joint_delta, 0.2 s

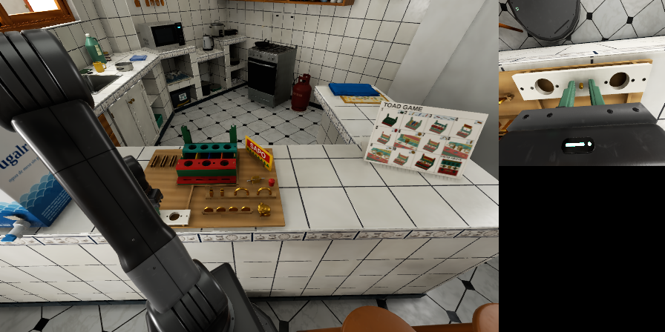R joints -15 35 108 0 38 46, 450 37 50, 0 0 -100, 51 86 0, 26. Torso joints 538. Base. Head -32 42. Camera -97 -44 675, 63 -39 -67, -53 -85 0

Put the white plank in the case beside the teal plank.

R500499500500501500474 B500500500
